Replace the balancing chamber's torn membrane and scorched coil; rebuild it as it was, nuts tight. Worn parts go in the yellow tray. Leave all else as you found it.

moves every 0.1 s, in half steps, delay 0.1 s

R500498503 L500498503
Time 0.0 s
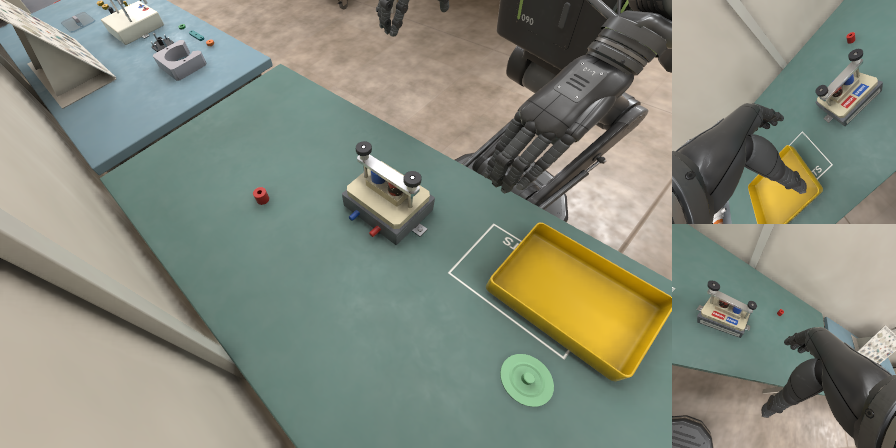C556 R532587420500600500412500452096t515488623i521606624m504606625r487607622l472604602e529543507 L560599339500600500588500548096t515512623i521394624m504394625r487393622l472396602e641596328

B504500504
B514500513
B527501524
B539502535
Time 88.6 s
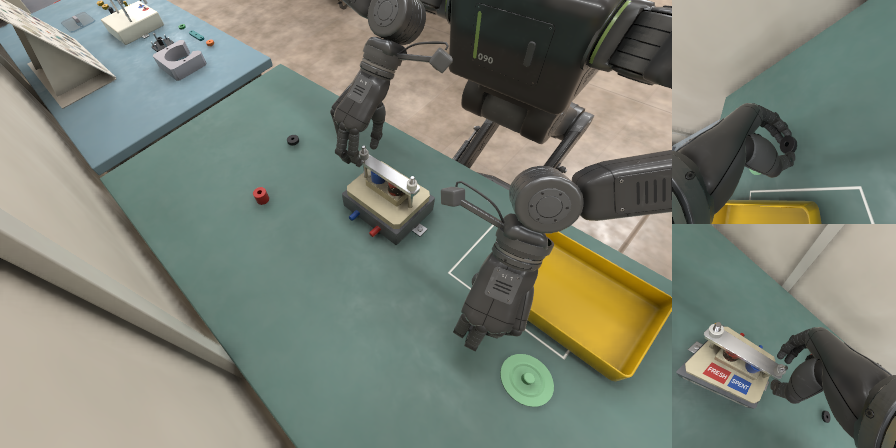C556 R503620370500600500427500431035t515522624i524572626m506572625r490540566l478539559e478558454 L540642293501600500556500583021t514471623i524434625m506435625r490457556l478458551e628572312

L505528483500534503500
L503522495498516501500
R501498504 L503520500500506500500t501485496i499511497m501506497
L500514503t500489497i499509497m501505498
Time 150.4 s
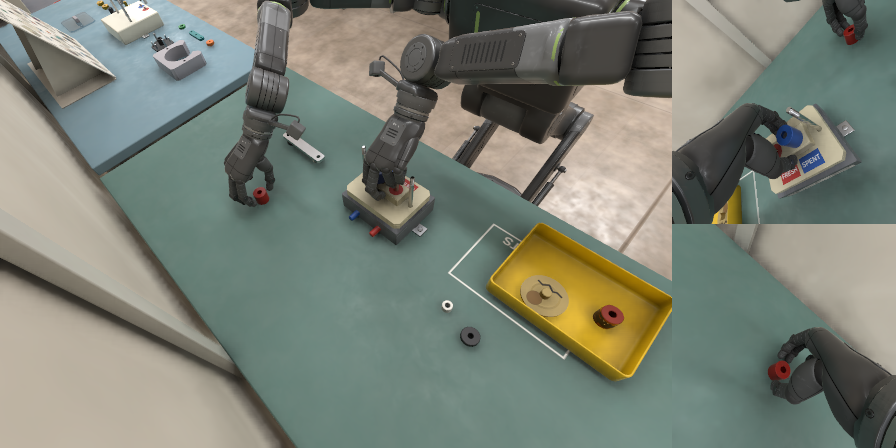C556 R443647372500600500427500432036t515521624i523572625m506573625r490540566l478539559e467585467 L512634360506599492573501569032t515477624i524429625m507429625r490457556l478459551e583557332

hold
Rt500503500i500498500m500498500 L503500500t502478494i499512497m499511497
Rt500505500i500496500m500496500 Lt501492498i500504499m500504499
Ri500496500m500496500 Lt500501500i500499500m500499500
Rt500504500i500496500m500496500 L503498500t500501500i500499500m500499500
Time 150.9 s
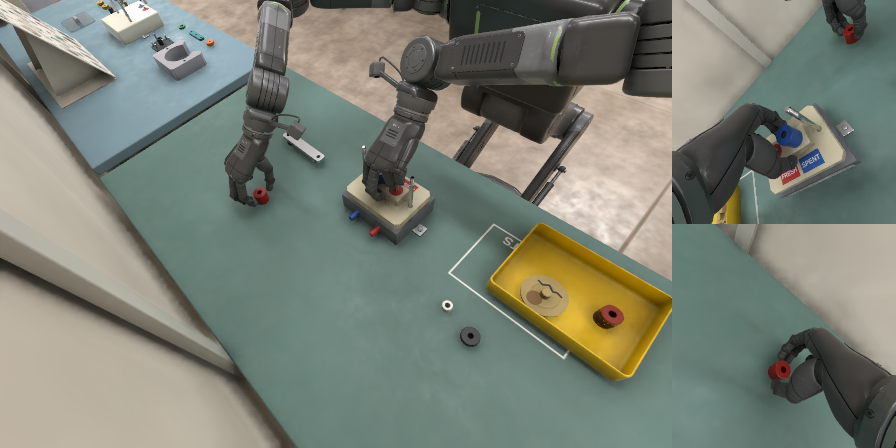C556 R443647372500600500427500431032t515523624i523571625m506571625r490540566l478539559e467585467 L512634360506599492573501569033t515477624i524429625m506429625r490457556l478459551e583557332

Rt500503500i500496500m500496500 L503486500t500502500i500498500m500498500
Rt500503500i500496500m500496500 L503470500t500502500i500498500m500498500
Rt500499500i500496500m500501500 L504452499t500505500i500496500m500496500r500501501l500501501
Rt501502500i500499500m500499500 L508442494t500504500i500498500m500497500r500501502l501502503
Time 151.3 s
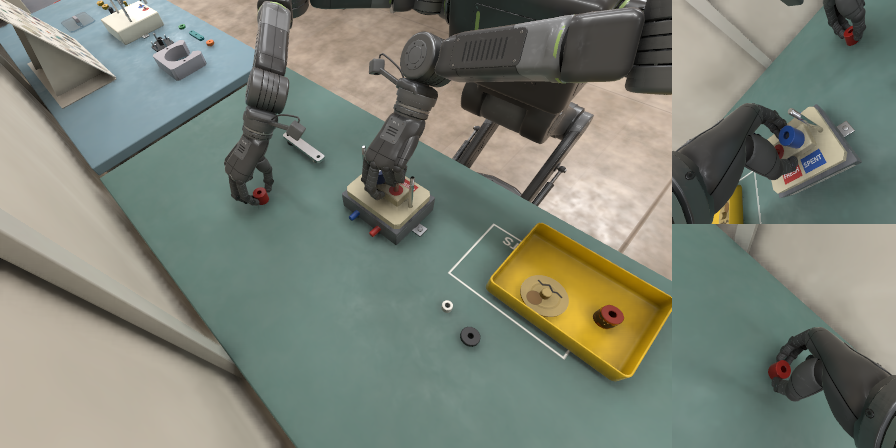C556 R443647372500600500427500431025t515526624i523566625m506567625r490540566l478539559e467585467 L512631360506599492573501569038t515480624i524426626m507426625r490457556l478459551e584556332

Rt501509498i500497499m500496499r500500499l501500499 L524446476501500502500t500502500m500499500r500502506l501502505
R503496500t501514497i499496499m500494498r500500497l501500497 L542456453r500501504
R503486500t501510498 L561466436503500500500r500503504
R507472499t501511497i499495498r500500497l501500497 L568470425504500502500r500502503l500500502
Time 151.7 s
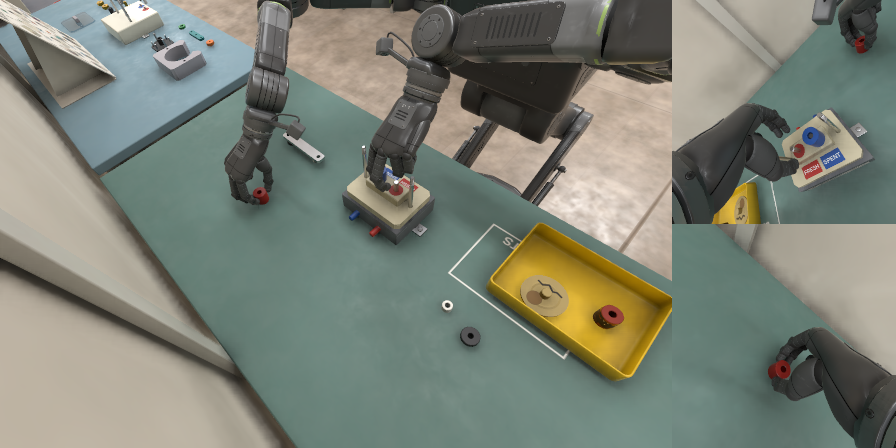C556 R443647372500600500427500432023t515528624i524565625m506566625r490540565l479539558e467585467 L516621355505600492573501569044t515483624i524424626m507424625r490459561l479461555e594552329

R525460496r500500497l501500498 L571476422503500503500r500501503e608512459
R547452491l500500498 L573478421503500503500r500500502l500500502e612516467
R570444485t501512497i499494499m499494498r500500497l500500498 L573482421505500503500r500500502l500500502e613528471
R583440482t501514496i499493498m499493497l500500498 L573484421505500503500r500499502e611538475
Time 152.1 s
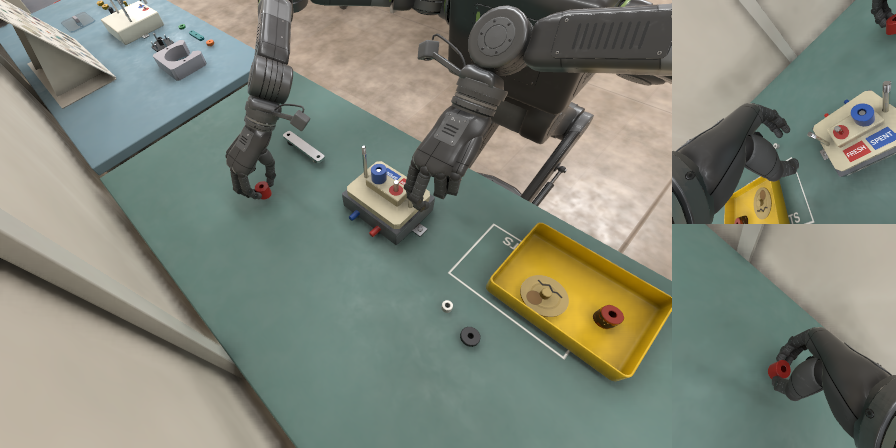C556 R448640371500600500427500432023t515528624i523565625m507566625r490540561l479539555e468582467 L531616339504600495573501569043t515483624i524424626m507424625r490461564l479461557e617554320

R589442480t501515496i499492498m500492497r500501497l500501498 L574484420504500505500l500500501e610544483
R591444479t501516496i499491498l500501498 L571484422503500503500e599544492
R593448482 L566488426503500500500e590546497
R593448482i499492498r500501499l500501499 L560488431503500500500e577542503
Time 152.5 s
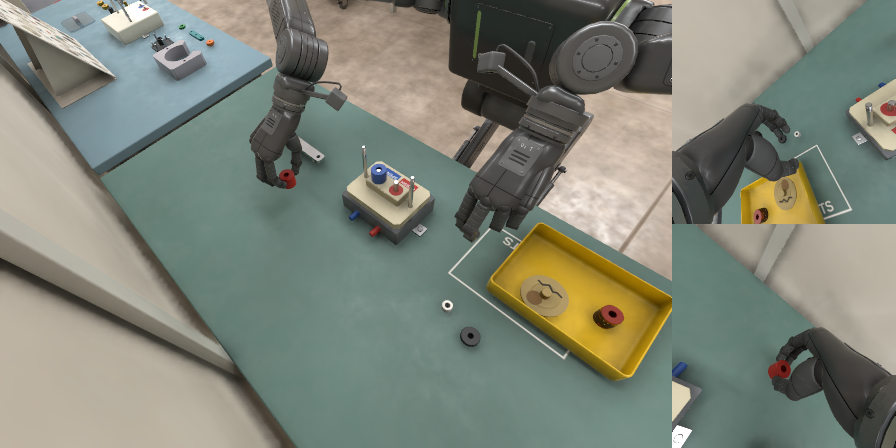C556 R466628367500600500427500432022t515528624i524565625m506566625r490541558l479540553e470575462 L546613322501600498573501568043t515483624i524424626m507424625r490460566l478461559e640563316

R593450482 L545492451501500502500
R593454482 L529494472
R595458480r499501499l500501499 L511496488
R597464481 L503496497
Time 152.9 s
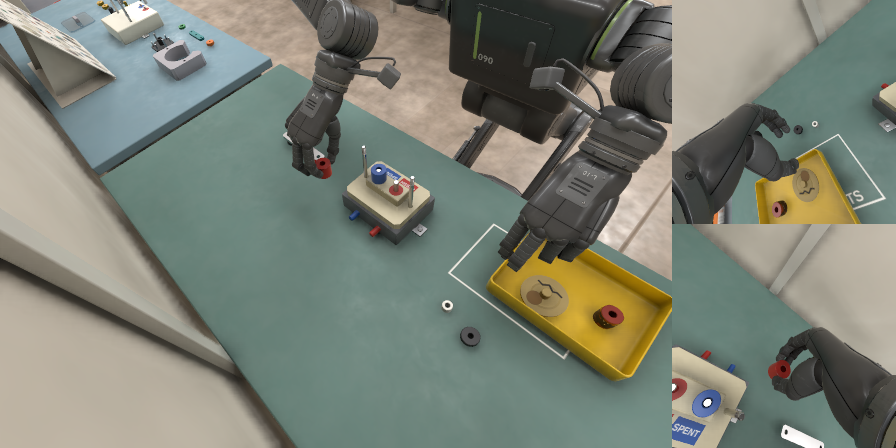C556 R485618362499600500427500432022t515528624i524565625m507566625r490542557l478541552e474567454 L556612310500600500573500568043t515483624i524424626m507424625r490460566l478461559e653571317

R599470479e536462443
R597482481e540464442
R587502484e533482445
R570522488e524498453
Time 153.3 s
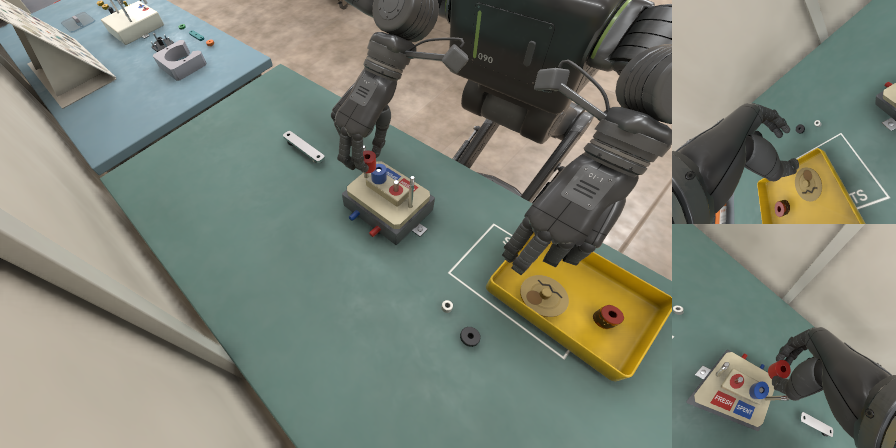C556 R506612358499600500427500432022t515528624i524565625m507566625r490542556l478542551e481559442 L556611310500600500573500568043t515483624i524424626m507424625r490460566l478461559e653571317

R541530493
R516528500499500498500
R503516503
hold
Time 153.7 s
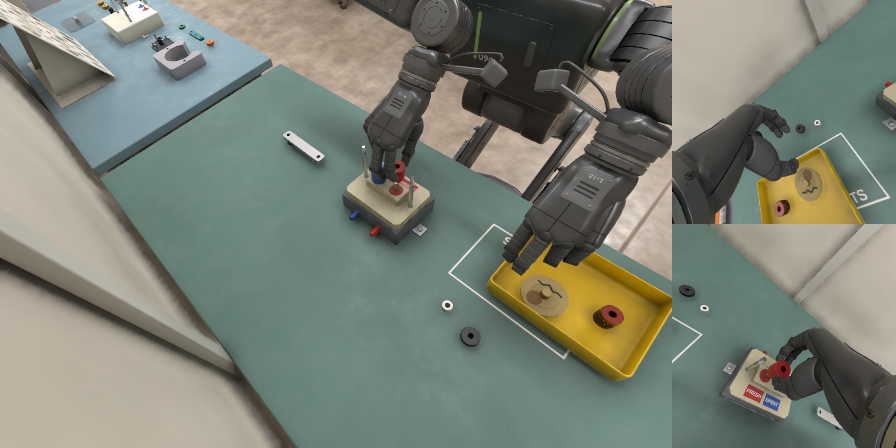C556 R516619355500600500427500432022t515528624i524565625m507566625r490542556l478542551e484560434 L556612310500600500573500568043t515483624i524424626m507424625r490460566l478461559e653571317

hold
hold
hold
hold
R498498504 L498496507
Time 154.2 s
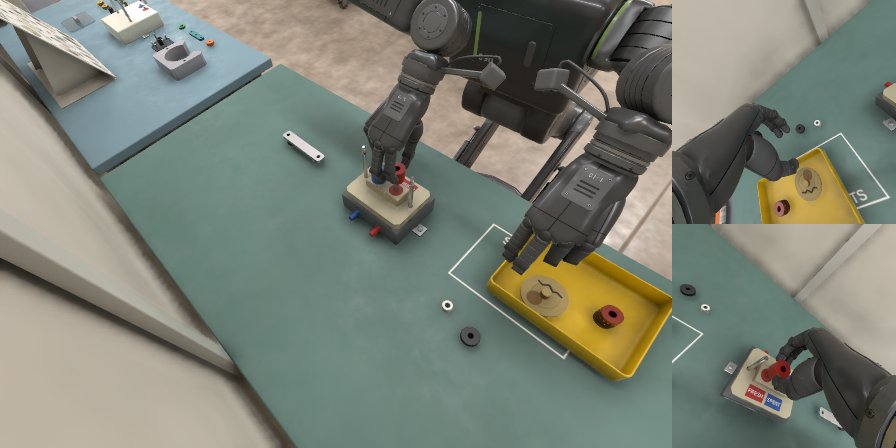C556 R516619355500600500427500432022t515528624i524565625m507566625r490542556l478542551e484560434 L556611310500600500573500568043t515483624i524424626m507424625r490460566l478461559e653571317

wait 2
L500498503
hold
Lt500497500i500503500m500503500
R500500503 Lt500495500i500506500m500505500
R503506503t500516495r500501500 Lm500505500
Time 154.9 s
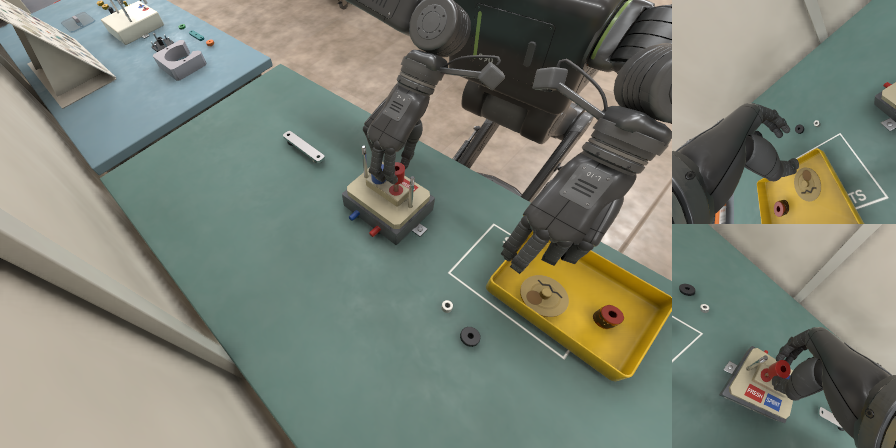C556 R516619356500600500427500432022t515528624i524565625m507566625r490542556l478542551e484560434 L556611310500600500573500568042t515482624i524425626m507425625r490460566l478461559e652570317

R503510503 Lt500496500i500505500m500505500
R501510502 Lt500496500
R500510503 Lt500499500i500501500m500501500
R500512503 Lt500495499i499504499m500503499r500500499
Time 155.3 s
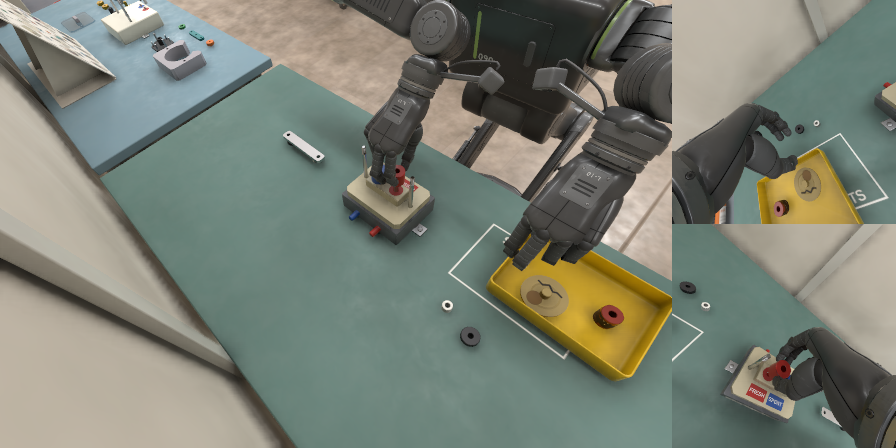C556 R516621356500600500427500431022t514528624i524565625m507566625r490543556l478542551e484561434 L556611310500600500573500568031t515477624i524431626m507431625r490460566l478461559e652570317

R500518503 Lt499498500i500501500m500501500r499500500
R500522503 Lt500496499i500502499m500502499
R500520503 Lt500500501i500498500m500499500r500500501
R500514503 Lt500501500
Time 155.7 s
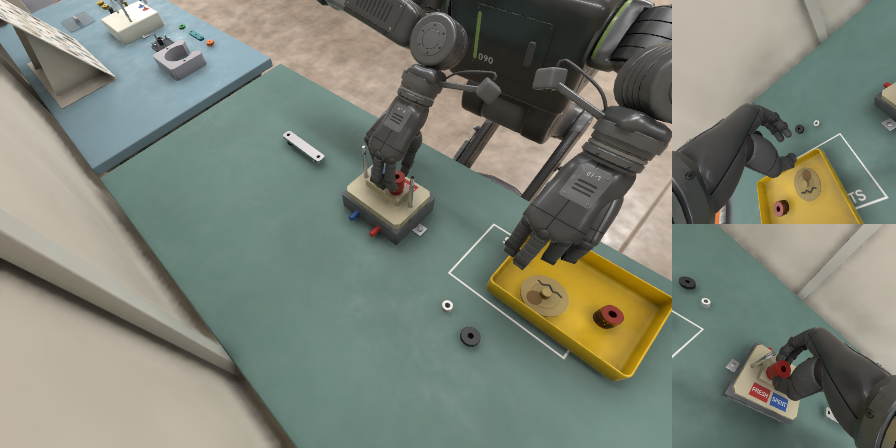C556 R516625356500600500427500432022t514528624i524565625m507566625r490543556l478542551e483563433 L556611310500600500573500568025t515474624i524434625m507433625r490460566l478461559e652570317

hold
hold
hold
R500498503t501512496i499494498m500494498 L493510501
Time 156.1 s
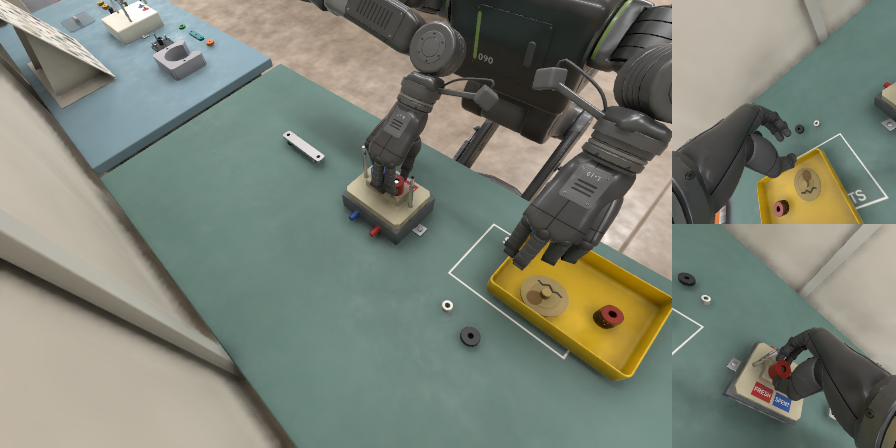C556 R516627356500600500427500432022t514528624i524565625m507566625r490543556l478542551e483564432 L556611310500600500573500568027t515474624i523432625m507432625r490460566l478461559e652570317

Rt500504499i500498499m500498499 L482524497
Rt500499500i500501500m500501500 L465546492
R500496503t500499500i500502500m500501500 L450564489
R500484503t500499500i500502500m500502500 L440578486
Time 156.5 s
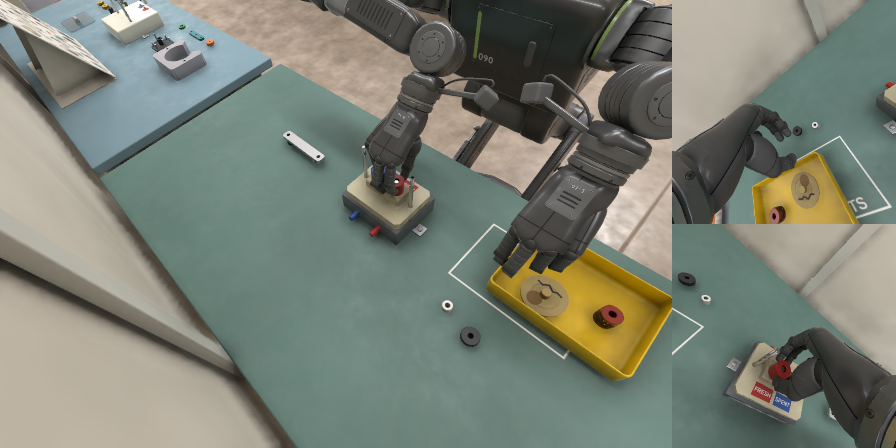C556 R516627356500600500427500432024t514527624i524565625m507567625r490543556l478542551e483564432 L552617309500600500573500568027t515475624i523432625m507432625r490460566l478461559e649571316

R500470503t500498500i500502500m500502500 L439584485e433506484
R500458503t500496500i500504500m500504500 L440580486e432512485
R496452508m500502500r500499501l500499501 L446572487e436516487
R480466523t501498500r500500503 L458554490e451518490
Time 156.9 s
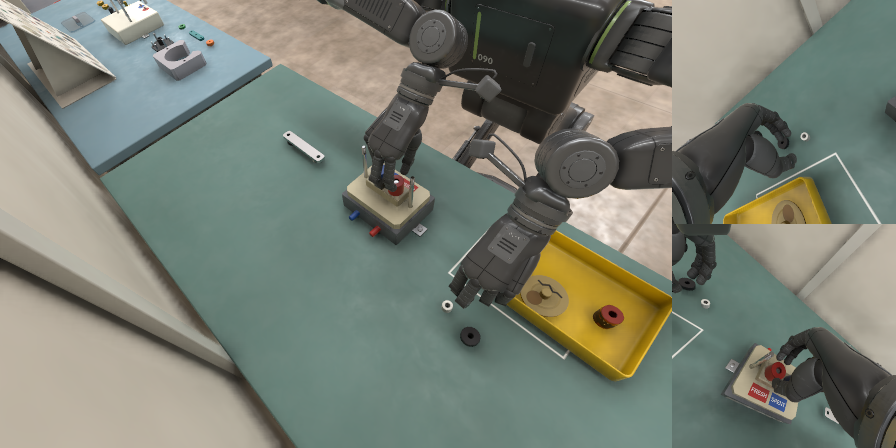C556 R516621356500600500427500431031t514524624i524569625m507571625r490543556l478542551e484561435 L538637305500600500573500568027t515474624i523432625m507432625r490460566l478461559e632574311

R463486543r500499504l501498505 L473532496
R444508561r500499503l501499503 L487516500
R433516569500502500500r500497504l501499506
R429526575r500498504e462524590
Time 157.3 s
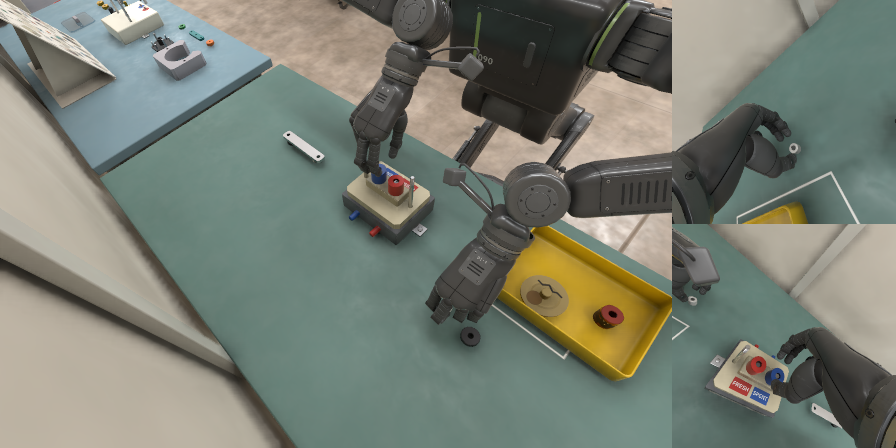C556 R509619363500600500427500432033t515523624i524571625m507571625r490542560l478540554e479562444 L533643303500600500573500568027t515475624i523432625m507432625r490460566l478461559e627576311

R431530576l500499504e468526595
R432532572r500500502
R431534574m500501500r500500502
R431532571
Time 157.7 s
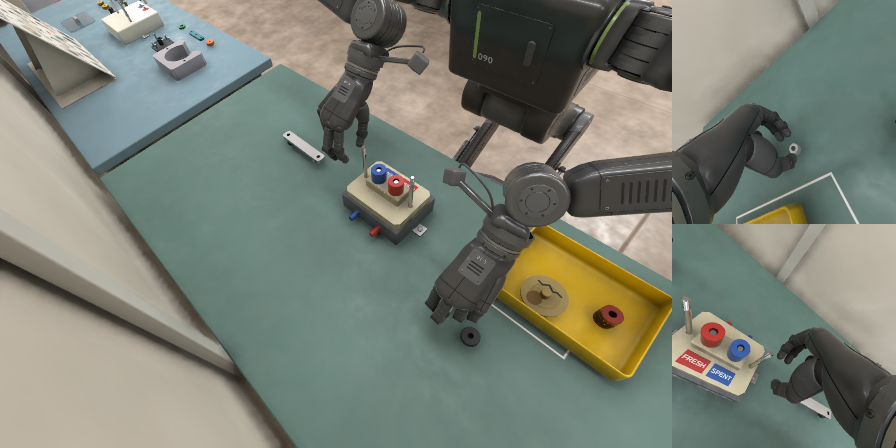C556 R494625379500600500427500432033t515523624i524571625m507571625r490540564l478539559e472568464 L533643304500600500573500568027t515475624i523432625m507432625r490460566l478461559e628576311

R432534572
R432536572501502502500
R434536571e509540591
R436536567e515534586
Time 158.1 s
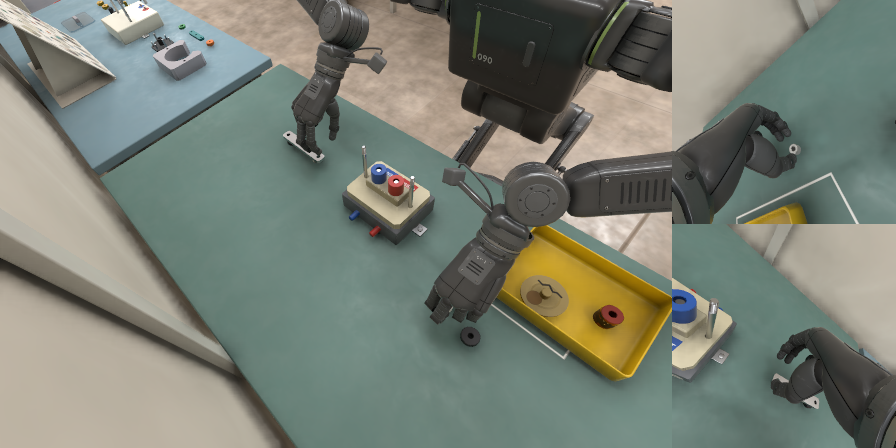C556 R479633394500600500426500432034t515523624i524571625m507572625r490540565l478539559e470578485 L533643304500600500573500568027t515475624i523432625m507432625r490460566l478461559e628576311

R442530559
R458522544
R474514528
R490504513
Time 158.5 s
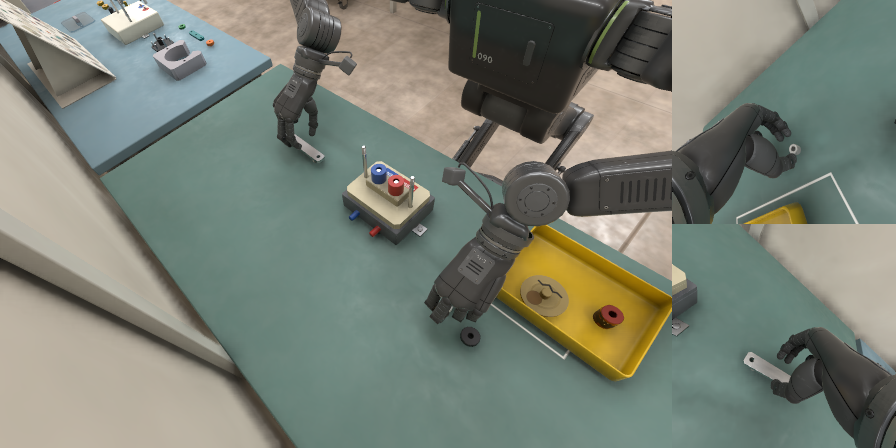C556 R467640406500600500426500433034t515523624i524571625m507572625r490540566l478539559e473585501 L533643304500600500573500568027t515475624i523432625m507432625r490460566l478461559e628576311

hold
hold
R502498499
hold
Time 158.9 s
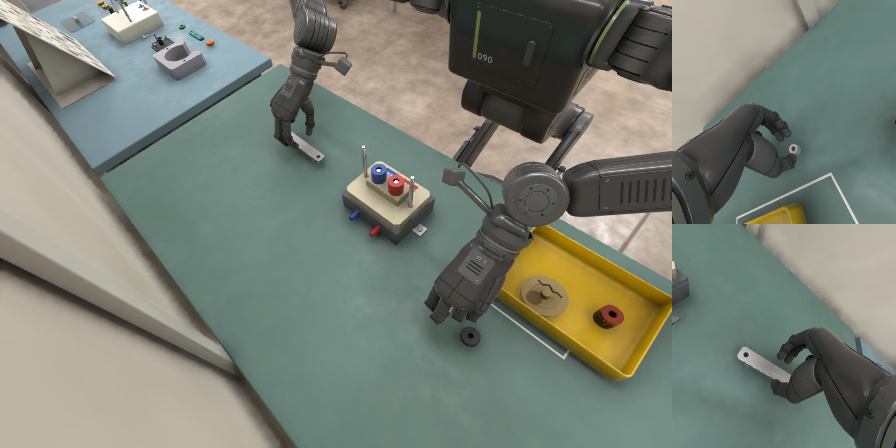C556 R465641408500600500426500433034t515523624i524571625m507572625r490540566l478539559e474586503 L533643304500600500573500568027t515475624i523432625m507432625r490460566l478461559e628576311

R501498502
L503496500
hold
L503498500
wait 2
R502510499m500499500 L503512500
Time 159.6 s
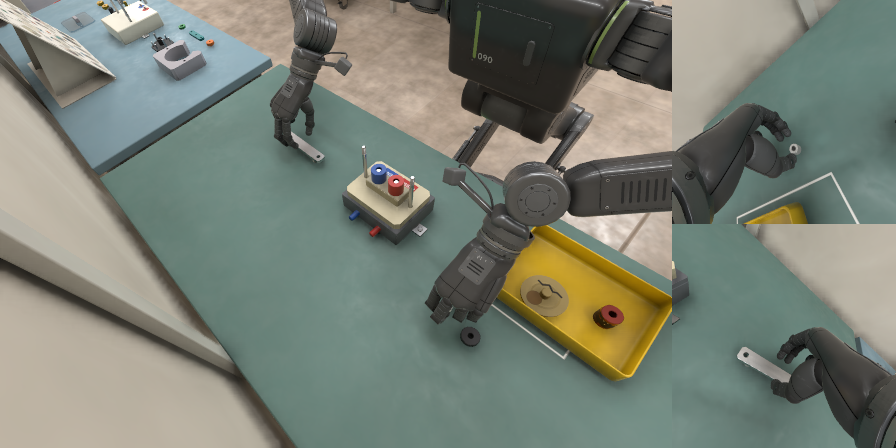C556 R465641408500600500426500433034t515523624i524571625m507572625r490540566l478539559e474586503 L533643304500600500573500568027t515475624i523432625m507432625r490460566l478461559e628576311

R503522497 L504524502
R503528497 L504528502502498499500
R503524500 L503524500
R501514502 L501514502
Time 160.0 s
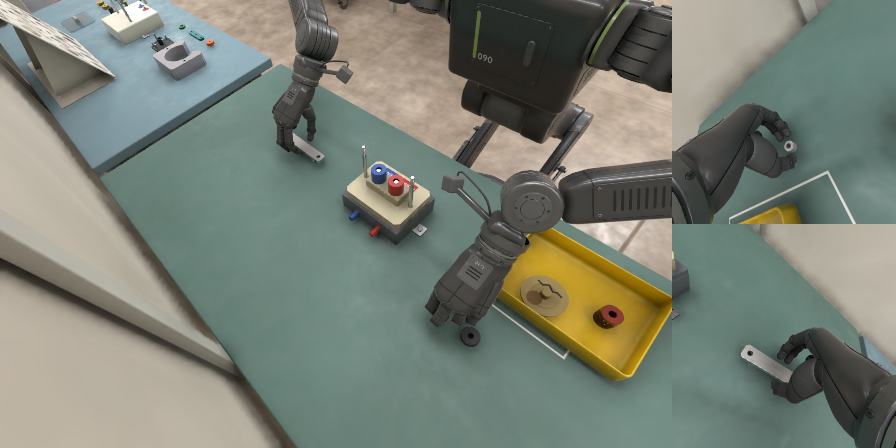C556 R465646407500600500426500433033t515523624i524571625m507571625r490540566l478539559e473587502 L533649304500600500572499569027t515475624i523432625m507432625r490460566l478461559e627578310

L501504502
hold
R503496500
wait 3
R503496497
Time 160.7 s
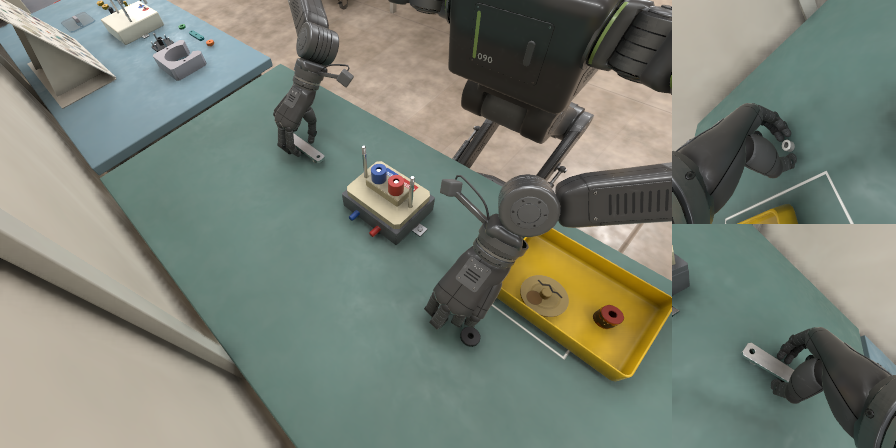C556 R466647407500600500426500433033t515523624i524571625m507571625r490540566l478539559e473588502 L533649304500600500572499569027t515475624i523432625m507432625r490460566l478461559e627578310

hold
hold
hold
Rt500504500i500496500m500495500
hold
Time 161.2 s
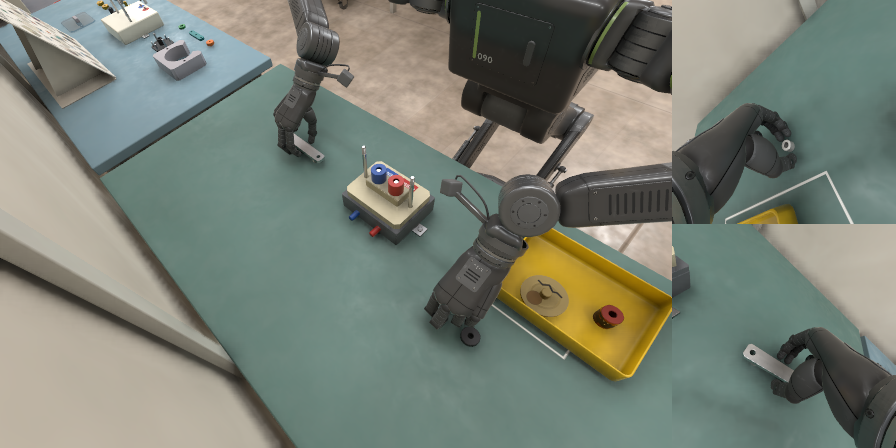C556 R466647407500600500426500433033t515523624i524571625m507571625r490540566l478539559e473587502 L533649304500600500572499569027t515475624i523432625m507432625r490460566l478461559e627578310

Rt500504500i500495500m500495500
Rt500504500i500495500m500495500
Ri500495500m500495500
Rt500501500i500495500m500495500
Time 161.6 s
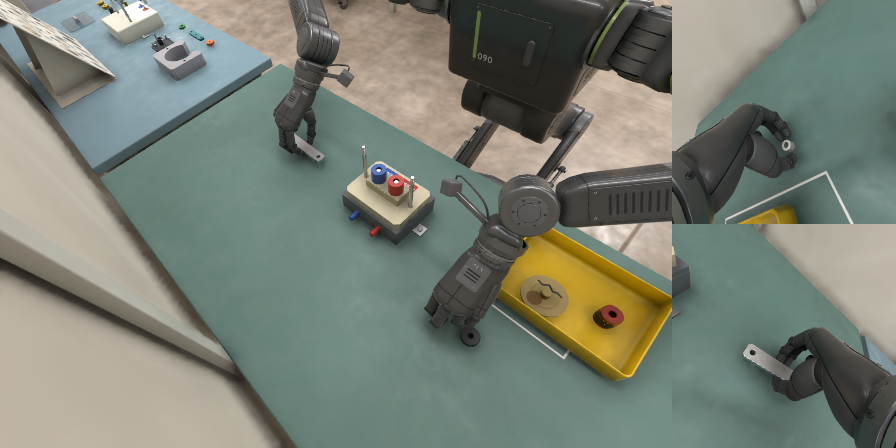C556 R466647407500600500426500433022t515527624i524564625m507564625r490540566l478539559e473587502 L533649304500600500572500569027t515475624i523432625m507432625r490460566l478461559e627578310

Rt500504499i499499499m499498499
Rt501513497i499496499m499496498r500501498l501500498
Rt502522493i498493497m499492496r500500497
R501496502t502523493i498490497m500490496r500500497l501501497
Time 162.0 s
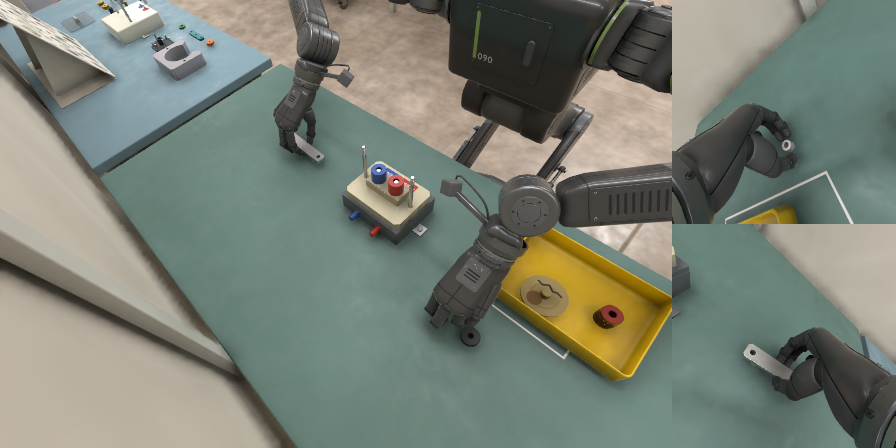C556 R466647407500600500426500433020t515528624i524564625m506563625r490540564l479539558e473587502 L533649304500600500572499569027t515475624i523432625m507432625r490460566l478461559e627578310

R501484502i498488496m500489495r500500497
R503464500r500500497l501501498
R509438495r500500497l500500498
R516416487r500500497l500500498e501464489 Le500498500
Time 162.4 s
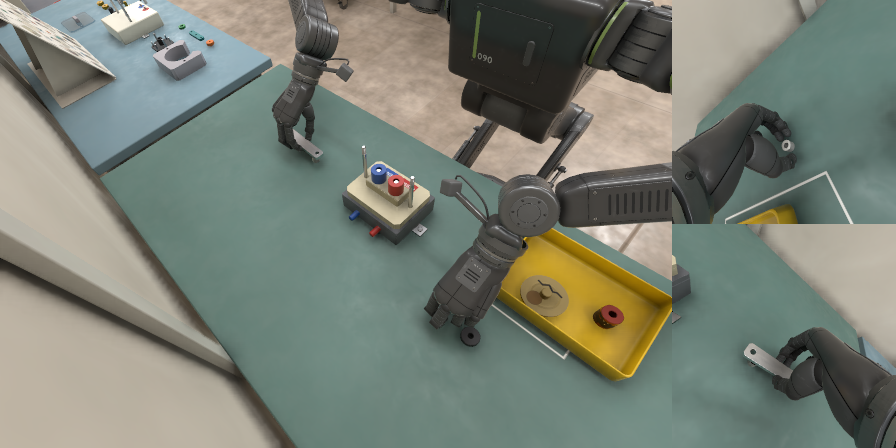C556 R466642407500600500426500433018t515529624i523563625m507563625r490540561l479540555e473587502 L533649304500600500572499569027t515475624i523432625m507432625r490460566l478461559e627578310

R529406472e496450470
R541408459500498500500r500501498l500501498
R554420446
R562434437
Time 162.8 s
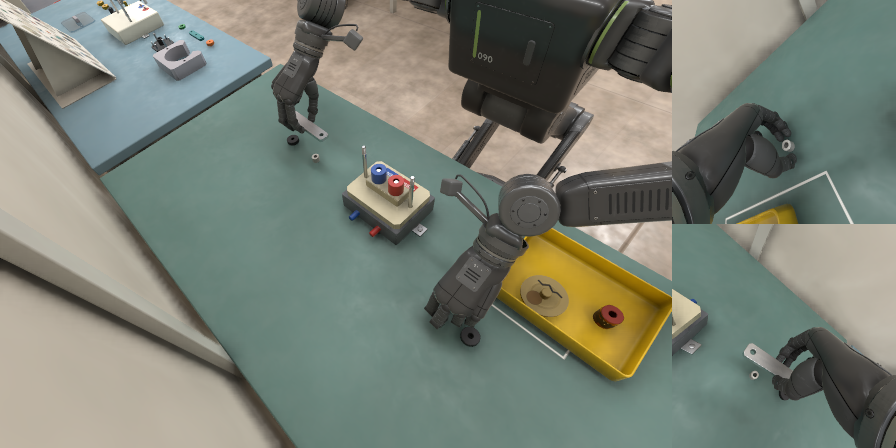C556 R473623400500600500427500432018t515529624i523563625m507563625r490541558l478540553e473578496 L533649304500600500572500569027t515475624i523432625m507432625r490460566l478461559e627578310

R569448432i499489497r500501498l500501498
R573458428e506444405
R575468427e514448399
R578476425t501522493r499502499e518456395
